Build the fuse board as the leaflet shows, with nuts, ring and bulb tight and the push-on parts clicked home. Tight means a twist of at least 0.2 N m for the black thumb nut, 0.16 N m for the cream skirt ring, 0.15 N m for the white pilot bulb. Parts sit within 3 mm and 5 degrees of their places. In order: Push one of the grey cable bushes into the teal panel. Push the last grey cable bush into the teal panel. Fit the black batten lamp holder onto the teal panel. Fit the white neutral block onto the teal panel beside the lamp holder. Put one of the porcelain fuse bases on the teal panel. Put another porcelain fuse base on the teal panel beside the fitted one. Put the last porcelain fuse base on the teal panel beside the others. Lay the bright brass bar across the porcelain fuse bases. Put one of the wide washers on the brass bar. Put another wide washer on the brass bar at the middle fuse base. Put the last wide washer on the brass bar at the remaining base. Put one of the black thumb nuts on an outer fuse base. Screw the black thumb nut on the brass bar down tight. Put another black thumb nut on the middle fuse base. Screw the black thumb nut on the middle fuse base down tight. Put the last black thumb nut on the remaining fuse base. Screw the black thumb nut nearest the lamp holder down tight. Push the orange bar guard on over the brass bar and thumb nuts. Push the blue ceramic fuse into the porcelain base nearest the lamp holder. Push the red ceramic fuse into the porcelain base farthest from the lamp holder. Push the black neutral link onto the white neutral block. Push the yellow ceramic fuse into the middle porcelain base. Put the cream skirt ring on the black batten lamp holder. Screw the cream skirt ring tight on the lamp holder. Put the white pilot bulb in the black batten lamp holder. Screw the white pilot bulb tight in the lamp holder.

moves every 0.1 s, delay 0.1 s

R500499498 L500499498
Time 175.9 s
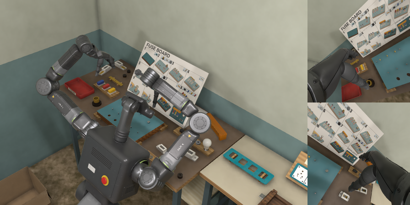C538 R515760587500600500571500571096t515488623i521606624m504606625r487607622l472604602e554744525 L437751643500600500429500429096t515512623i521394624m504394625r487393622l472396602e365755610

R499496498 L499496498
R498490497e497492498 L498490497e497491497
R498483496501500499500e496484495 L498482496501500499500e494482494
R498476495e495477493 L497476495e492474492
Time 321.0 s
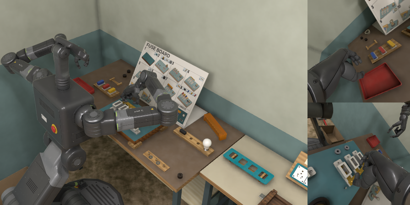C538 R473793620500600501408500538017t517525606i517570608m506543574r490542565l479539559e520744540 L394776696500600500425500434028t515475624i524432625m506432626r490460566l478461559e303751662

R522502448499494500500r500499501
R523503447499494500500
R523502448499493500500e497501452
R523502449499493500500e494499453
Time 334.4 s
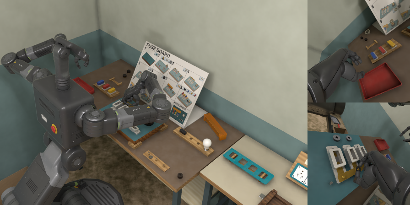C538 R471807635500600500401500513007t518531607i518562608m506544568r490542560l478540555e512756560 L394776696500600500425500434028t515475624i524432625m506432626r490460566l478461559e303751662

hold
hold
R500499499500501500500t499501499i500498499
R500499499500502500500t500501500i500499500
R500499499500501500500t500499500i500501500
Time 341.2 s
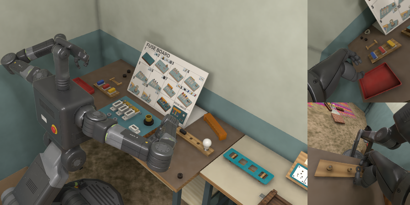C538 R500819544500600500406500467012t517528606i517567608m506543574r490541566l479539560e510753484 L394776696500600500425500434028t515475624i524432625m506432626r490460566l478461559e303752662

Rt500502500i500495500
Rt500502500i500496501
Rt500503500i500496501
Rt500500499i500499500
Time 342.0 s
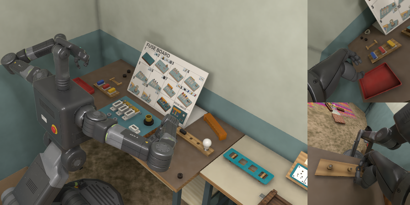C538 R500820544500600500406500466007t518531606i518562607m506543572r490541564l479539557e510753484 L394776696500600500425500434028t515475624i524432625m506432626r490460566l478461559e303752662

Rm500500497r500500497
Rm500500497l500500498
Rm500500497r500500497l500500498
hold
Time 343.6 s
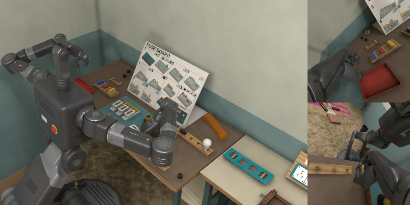C538 R498799554500600500404500472008t518531607i518562608m506545563r490543556l478542551e512750488 L394776696500600500425500434028t515475624i524432625m506432626r490460566l478461559e303752662

R489493546500508501500e514499538
R489496546500508500500
R488496545501508500500
R488496545501508500500
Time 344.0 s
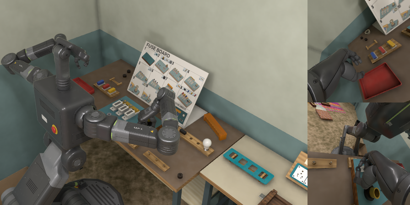C538 R493796573500600499402500482008t518531607i518562608m506545564r490543557l478542552e518750504 L394776696500600500425500434028t515475624i524432625m506432626r490460566l478461559e303752662

R489495545501508500500
R489495545501508500500e503498539
R489496544500508500500e501497538
R489496544500508500500e499498539
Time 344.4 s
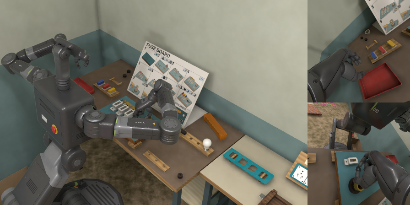C538 R489794592500600500400499494008t518531607i518562608m506545564r490543557l478542552e521751520 L394776696500600500425500434028t515475624i524432625m506432626r490460566l478461559e303752662

R488497544501508500500e498499538
R488497545501508499500
R489499544501508499500
R490503539501507500500
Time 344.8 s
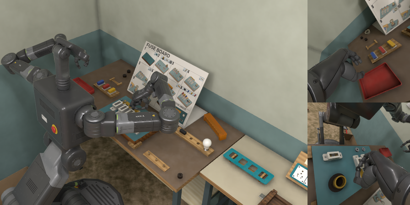C538 R484793611500600499400500505008t518531607i518562608m506545564r490543557l478542552e520750537 L394776696500600500425500434028t515475624i524432625m506432626r490460566l478461559e303752662

R492509532501506500500
R495515521501504500500
R497519511501502500500e496508510
R499518504e498506503
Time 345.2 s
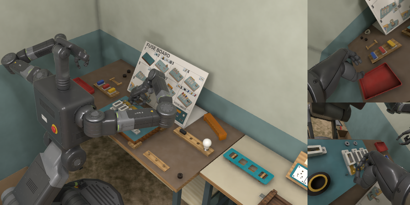C538 R481798624500600499401500513008t518531607i518562608m506545564r490543557l478542552e518752548 L394776696500600500425500434028t515475624i524432625m506432626r490460566l478461559e303752662

R500513500
R500507499
hold
R500500499
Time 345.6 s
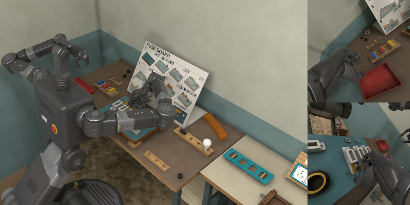C538 R481803624500600500401500513008t518531607i518562608m506545564r490543557l478542552e517754549 L394776696500600500425500434028t515475624i524432625m506432626r490460566l478461559e303752662

hold
hold
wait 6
R500498498
hold
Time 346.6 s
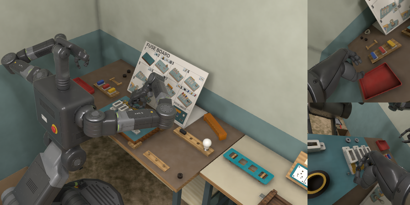C538 R481803624500600500401500513008t518531607i518562608m506545564r490543557l478542552e517755549 L394776696500600500425500434028t515475624i524432625m506432626r490460566l478461559e303752662

hold
hold
R499501499
R498503500
hold
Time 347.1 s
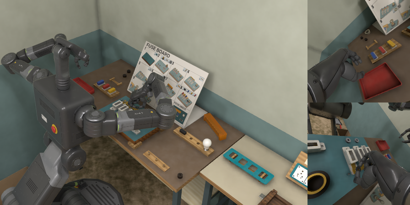C538 R481803624500600500401500513008t518531607i518562608m506545564r490543557l478542552e517755549 L394776696500600500425500434028t515475624i524432625m506432626r490460566l478461559e303752662

hold
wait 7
R501500499
R501501499
R500502499
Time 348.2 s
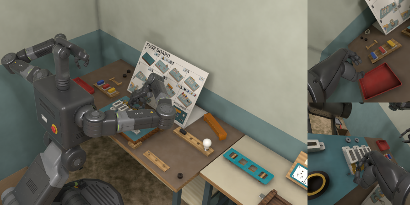C538 R481804624500600500401500513008t518531607i518562608m506545564r490543557l478542552e517755549 L394776696500600500425500434028t515475624i524432625m506432626r490460566l478461559e303752662

R500503499
R500503499
R500502499
R500502499
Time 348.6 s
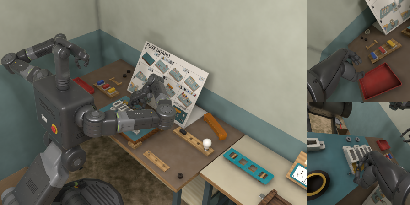C538 R481806624500600500401500513008t518531607i518562608m506545564r490543557l478542552e517756549 L394776696500600500425500434028t515475624i524432625m506432626r490460566l478461559e303752662

R500502499
R500502499
R500502499
R500502499
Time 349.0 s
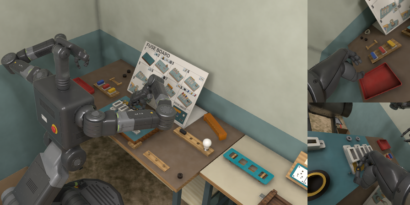C538 R481807624500600500401500513008t518531607i518562608m506545564r490543557l478542552e517756549 L394776696500600500425500434028t515475624i524432625m506432626r490460566l478461559e303752662

hold
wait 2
R500499498500501500500t500501499i501497498
R500499498500502500500t500499500i500499500
R501499499500501500500i500501500
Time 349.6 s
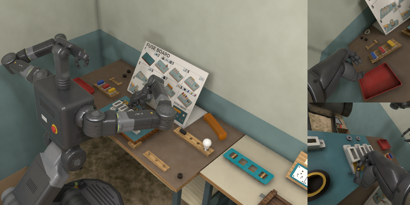C538 R481807624500600500401500513008t518531607i518562608m506545564r490543557l478542552e517757549 L394776696500600500425500434028t515475624i524432625m506432626r490460566l478461559e303752662

R501499499500499500500t500498500i500502500
R500499499t500497500i500505500m500500501r500500501l500500501
Rt500496500i499506500m500499505r500500503l501498503
Rm500500506r500498506l501497504
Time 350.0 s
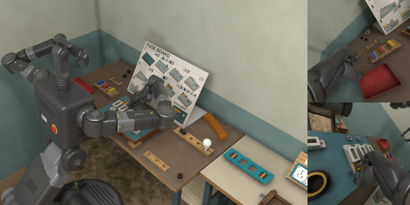C538 R481807624500600500401500513011t518528607i518564608m506545564r490543557l478542552e517757549 L394776696500600500425500434028t515475624i524432625m506432626r490460566l478461559e303752662

Rm500500506r500499504l501498504
Rm500499505r500500503l500500503
R500493499m500499504r500500502l500500503 L505500502t500504500i500496501m500497500
R501484498r500500502 L512502507
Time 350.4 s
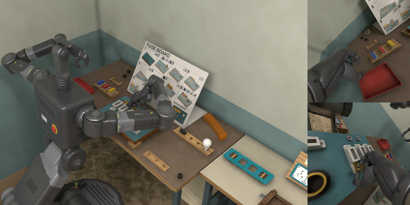C538 R481807624500600500401500513015t518526607i517568608m506544572r490542562l478539557e517757549 L394776696500600500425500434028t515475624i524432625m506432626r490460566l478461559e303752662

R504476494500505500500 L522505515i500497500
R509473486500511500500r500499501l501500501e508484478 L532508522
R516475475500519500500r500499501e511485459 L539510526
R523479463500528500500e511487440 L543510527
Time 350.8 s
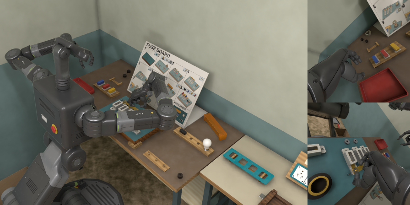C538 R482799622500600500402500520016t518525607i517568608m506543574r490541564l478539559e518753545 L402779702499600500425499434035t515478625i524429625m506429626r490460566l478461559e309747668

R527484455500535500500r500499501e507489426 L543510528501499499500
R528486452501537500500e500489421 L543510528
R528487451501538500500r500500501e492490421 L543510529
R529487452500538500500e484491424 L542511530
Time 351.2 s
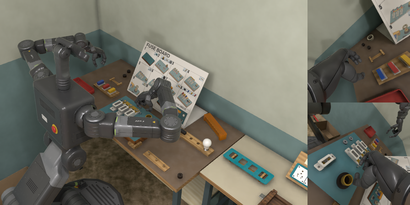C538 R493792605500600500421500561016t518525607i517568608m506543574r490540566l479539559e521748516 L420784714500600500426499433035t515479625i524428625m506429626r490460566l478461559e325739680

R530487451500539501500 L543511531
R530487451500539501500 L543510530
R529488451500538500500 L542511529501499500500
R529487451499539500500 L543511530e553499510
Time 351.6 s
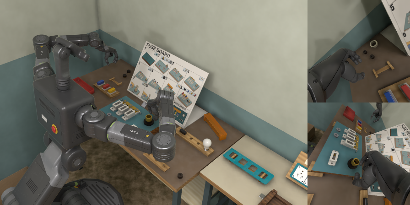C538 R504787585500600500465499594016t518525607i517568608m506543574r490540566l479539560e512745486 L438789726500600499426499433035t515479625i524428625m506429626r490460566l478461559e344735687

R529488452499538500500 L542513529e551502506
R529488452500538500500 L540516529e552507503
R529487452500539500500 L534521525
R528487453499538500500 L523525517
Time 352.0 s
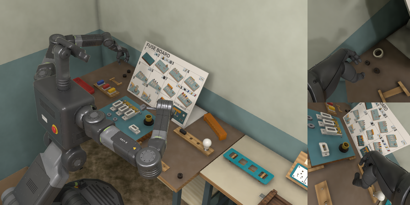C538 R517782565500600501520499598016t518525607i517568608m506543574r490540566l479539560e496744466 L455795738499600500426499433035t515479625i524428625m506429626r490460566l478461559e366737690

R526488456499535500500e474504479 L512526510
R522489463500530500500e480504486 L504522505
R516492472500523500500e487502492 L500514501
R511494481499515500500e493501495
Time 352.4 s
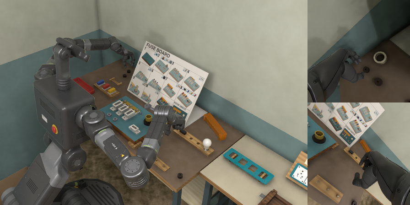C538 R527778547500600501564500577016t518525607i517568608m506543574r490540566l479539560e484745456 L462805743499600500426499433035t515479625i524428625m506429626r490460566l478461559e377743689

R506497489499508500500 L499501500
hold
hold
hold
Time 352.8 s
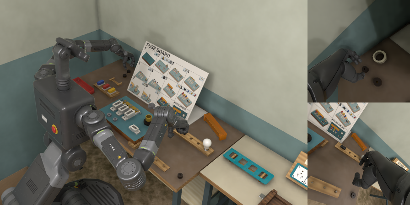C538 R531777542500600500575500566016t518525607i517568608m506543574r490540566l479539560e482745455 L462807743500600500426500433035t515479625i524428625m506429626r490460566l478461559e377743689

hold
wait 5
R498498500 L498498499
hold
hold
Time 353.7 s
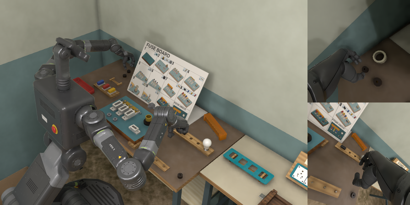C538 R531777542500600500575500567016t518525607i517568608m506543574r490540566l479539560e482745455 L462806743500600500426500433035t515479625i524428625m506429626r490460566l478461559e377743689

R499499500
L499499500
hold
L499503499
L499512498
L499519497500500499500
L499519498
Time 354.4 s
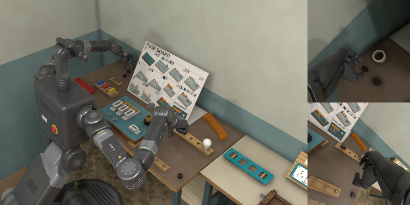C538 R531777542500600500575500567016t518525607i517568608m506543574r490540566l479539560e482745455 L462808742500600500426500433035t515479625i524428625m506429626r490460566l478461559e376744689

L499514499t500494500i500504500m500506500
R499499500 L500506500500501500500
L500501500t500494500i500504500m500506500
L499499500500500500500t500495500i500504500m500506500
